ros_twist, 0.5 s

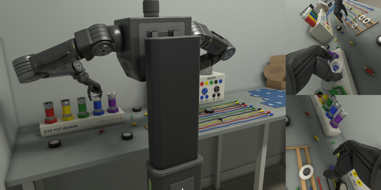R 299 -164 117, 0 0 -100, 81 58 0, 34, tips 13 7 104, 13 72 105, 5 36 62, -8 34 55, -18 33 50. L 413 173 181, 0 1 -100, -22 97 1, 26, tips 13 -13 105, 12 -66 105, 6 -37 53, -8 -34 48, -18 -34 43. Base. Camera -825 453 528, 88 -40 -27, -43 -90 -4

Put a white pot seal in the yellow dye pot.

right_twist: {linear: {x: -0.130, y: -0.033, z: -0.070}, angular: {x: -0.01, y: 0.00, z: -0.71}}
right_gripper: {position: 0.034}
right_thumb: {thumb_x: 0.000, thumb_y: 0.000, thumb_z: 0.000}
right_index: {index_x: 0.000, index_y: 0.000, index_z: 0.000}
right_middle: {middle_x: 0.000, middle_y: 0.000, middle_z: 0.000}
right_ring: {ring_x: 0.000, ring_y: 0.000, ring_z: 0.000}
right_little: {little_x: 0.000, little_y: 0.000, little_z: 0.000}
left_twist: {linear: {x: 0.109, y: 0.198, z: 0.020}, angular: {x: -0.01, y: 0.01, z: -0.70}}
left_gripper: {position: 0.011}
left_thumb: {thumb_x: -0.002, thumb_y: 0.000, thumb_z: -0.001}
left_index: {index_x: 0.000, index_y: 0.000, index_z: 0.000}
left_middle: {middle_x: 0.000, middle_y: 0.000, middle_z: -0.002}
left_ring: {ring_x: 0.000, ring_y: 0.000, ring_z: 0.000}
left_little: {little_x: -0.001, little_y: -0.004, little_z: -0.003}
cmd_vel: {linear: {x: 0.000, y: 0.000}, angular: {z: 0.000}}
